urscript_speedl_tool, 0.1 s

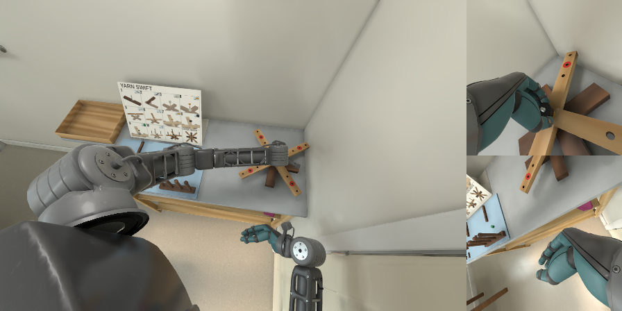R 41 707 49, -94 33 -11, 22 80 55, 10, tips 15 34 125, 21 59 125, 4 59 125, -12 60 122. L 212 787 411, -1 100 0, -33 0 -94, 24, tips 16 -30 124, 24 -69 125, 6 -70 125, -10 -40 60. Base. Head 61 62. Camera 879, 0 88 47, 100 0 0

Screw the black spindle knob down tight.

speedl(in_tool([0.000, 0.000, 0.000, 0.00, 0.00, 0.00]), a=5) # right
rq_move(228) # right
set_thumb([0.000, 0.000, 0.000]) # right
set_index([0.000, 0.000, 0.000]) # right
set_middle([0.000, 0.000, 0.000]) # right
set_ring([0.000, 0.000, 0.000]) # right
speedl(in_tool([-0.003, 0.002, 0.000, 0.00, -0.02, 2.05]), a=5) # left
rq_move(230) # left
set_thumb([0.000, 0.000, 0.000]) # left
set_index([0.000, 0.000, 0.000]) # left
set_middle([0.000, 0.000, 0.000]) # left
set_ring([0.000, 0.000, 0.000]) # left
set_base([0.000, 0.000, 0.00])
set_head([0.00, 0.00])
